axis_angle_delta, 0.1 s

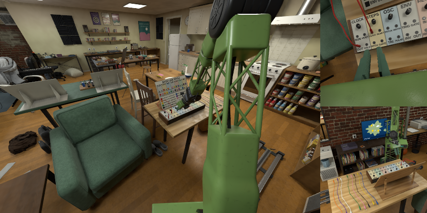R 762 12 951, 45 26 -85, 50 -86 0, 18. Base. Head -2 35. Camera 28 192 1493, 82 -3 -57, -3 -100 0

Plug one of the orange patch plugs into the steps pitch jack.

position: -0.6 -0.7 1.5; rotation: -0.48 0.87 0.09 2.9
base: 0.0 0.0 0.0
head: -0.1 0.0
